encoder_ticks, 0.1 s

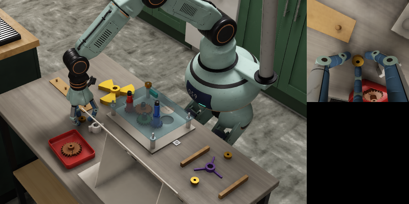R joints 11 37 85 3 47 -96, 533 -108 8, 0 0 -100, 11 99 0, 38, tips 0 -27 146, 23 13 147, -23 14 146. Torso joints 165. Base. Camera 1171 1030 1115, -51 -59 -63, -77 64 2
2172,2469,3014,2079,2588,950,38,0,-27,146,23,13,147,-23,14,146,165,0,0,2048

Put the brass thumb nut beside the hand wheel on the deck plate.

2172,2468,3015,2079,2588,950,20,0,-15,146,13,7,147,-14,8,146,165,0,0,2048
